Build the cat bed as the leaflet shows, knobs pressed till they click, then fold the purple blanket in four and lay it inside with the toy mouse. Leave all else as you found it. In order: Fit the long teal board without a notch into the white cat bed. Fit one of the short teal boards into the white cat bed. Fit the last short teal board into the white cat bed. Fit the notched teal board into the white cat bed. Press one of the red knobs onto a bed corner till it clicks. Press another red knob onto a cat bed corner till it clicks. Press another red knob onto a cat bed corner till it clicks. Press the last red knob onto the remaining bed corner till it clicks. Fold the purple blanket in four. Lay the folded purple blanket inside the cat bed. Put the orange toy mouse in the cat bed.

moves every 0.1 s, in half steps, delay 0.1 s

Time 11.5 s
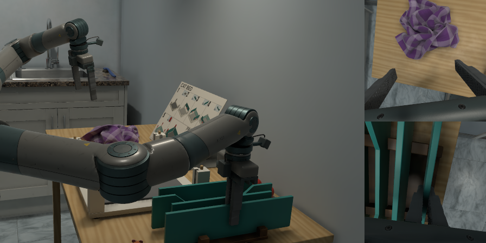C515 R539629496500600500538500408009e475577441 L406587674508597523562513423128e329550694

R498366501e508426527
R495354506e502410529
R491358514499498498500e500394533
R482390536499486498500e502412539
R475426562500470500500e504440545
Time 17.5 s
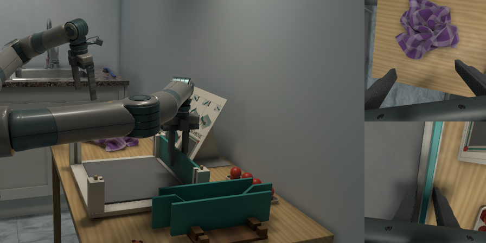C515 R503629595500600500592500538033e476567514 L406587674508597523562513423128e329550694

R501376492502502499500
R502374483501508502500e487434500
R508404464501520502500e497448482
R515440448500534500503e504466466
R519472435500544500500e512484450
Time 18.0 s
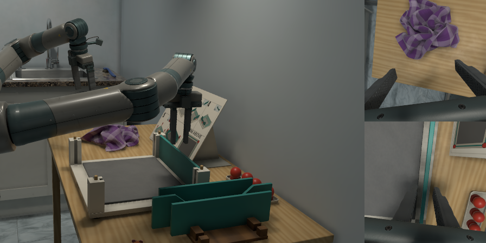C515 R504608592500600501595500532035e474556514 L406587674508597523562513423128e329549694

R522486427500548500500
R521492426500550500500
R522496423500550500500
R522498423498550501500
R522498423498550501500
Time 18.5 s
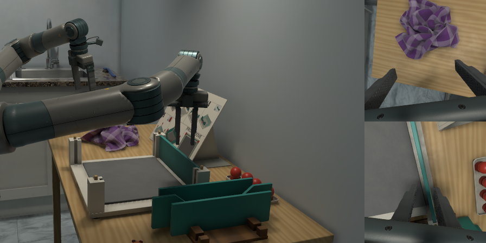C515 R508605578500600501600500499036e478554501 L406587674508597523562513423128e329549694

R523498425500550500500
R523498425500550500500
R523498425500550500500e505498441
R522498423500550500500e505498444
R522498423500550500500e503496445
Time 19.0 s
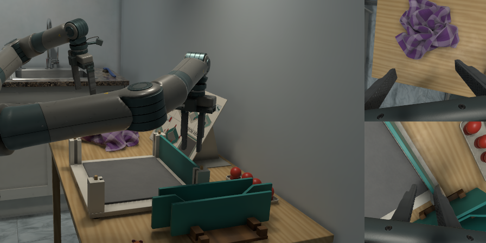C515 R513605564500600500594500465036e480555488 L406587674508597523562513423128e329550694

R522498423500550500500
R523498425500550500500
R524498423500550500500
R524500423500550500500
R523502425500550500500
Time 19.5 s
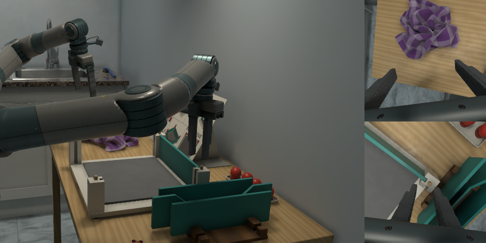C515 R518605549500600500576500435036e480554475 L406587674508597523562513423128e329550694

R521510429500550500500
R519518430500550500500
R519528433500550500500e496514452
R517534439500548500500e497512460
R512528456500536500500e497512470
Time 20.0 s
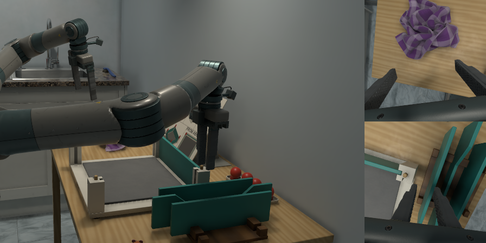C515 R523609535500600500549500413036e479556464 L406586674508597523562513423128e329550694

R506516475
hold
hold
hold
hold
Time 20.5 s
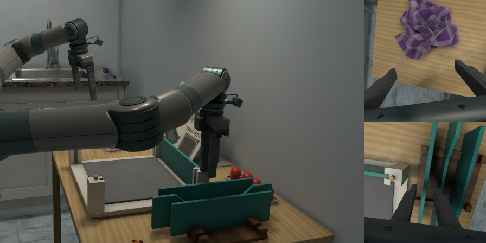C515 R524612531500600500538500407036e479558460 L406587674508597523562513423128e329549694

R499546498
R502590499500500503500
R500614497
R502604499
R499570498
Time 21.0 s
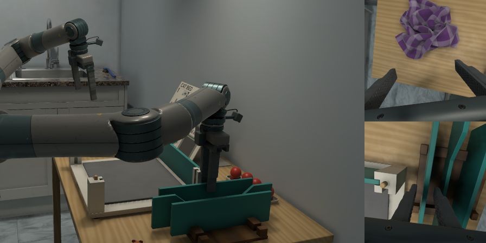C515 R525625531499600500538500407036e480564460 L406587674508597523562513423128e329549694

hold
hold
R499502498502500499463
hold
hold
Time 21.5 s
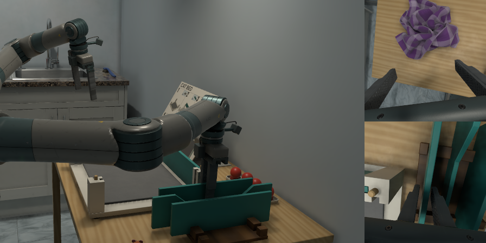C515 R525631531499600500538500407011e480568459 L406586674508597523562513423128e329549694

hold
R499494498
R499466498e499478506
R499430498
R499392498
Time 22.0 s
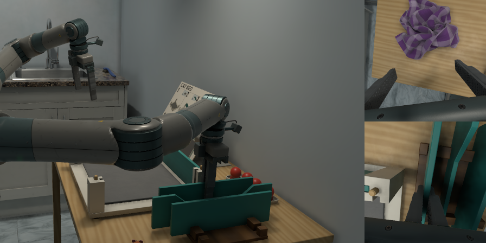C515 R525629531499600500538500407009e480568459 L406587674508597523562513423128e329549694

R497368500
R494356502
R487358513e493426533
R465390540
R439426572
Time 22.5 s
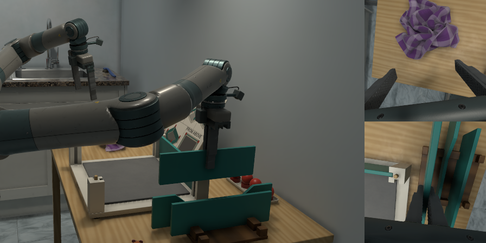C515 R524604532499600500538501407009e479556462 L406586674508597523562513423128e329549694

R419462595
R410482606e504480570
R407492612
R404496611
R404496611
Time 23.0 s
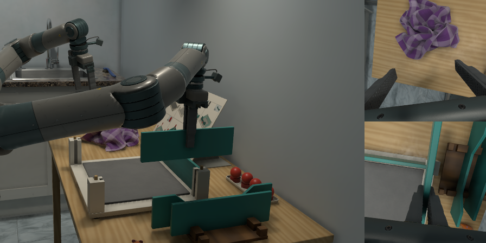C515 R508597552500600500538500407009e479549473 L406587674508597523562513423128e329550694

R404498611
R404498614e493490596
R404498614e488486600
R405496613e483486603
R404496611e480490609
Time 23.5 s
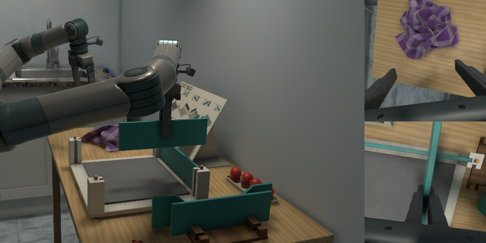C515 R489597575500600500538500407009e478547490 L406587674508597523562513423128e329549694

R404498611e474488611
R405498613
R405498613
R405498613
R404498611
